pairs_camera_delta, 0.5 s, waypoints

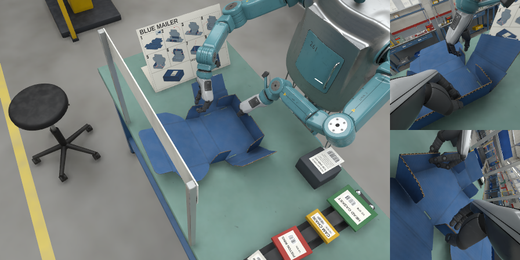R 16 -108 1345, -41 51 76, 36 85 -38, 19, tips 15 31 124, 21 64 126, 4 66 125. L 211 -84 1358, -10 25 96, 88 -44 20, 0, tips 14 -37 124, 21 -48 125, 5 -52 123. Base. Camera 1135, 0 -56 -83

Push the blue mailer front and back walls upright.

R: position x=-5 y=+13 z=+14 rotation rx=-0.1 ry=-0.1 rz=+0.0 grip=+3 thumb thumb_x=+0 thumb_y=-3 thumb_z=+0 index index_x=+0 index_y=+1 index_z=+0 middle middle_x=+0 middle_y=+0 middle_z=+0 | L: position x=+1 y=+4 z=+7 rotation rx=+0.0 ry=+0.5 rz=-0.3 thumb thumb_x=+6 thumb_y=-32 thumb_z=-15 index index_x=-2 index_y=+21 index_z=-11 middle middle_x=+0 middle_y=+7 middle_z=-4 | base forward=+0 left=+0 turn_left=+0.0
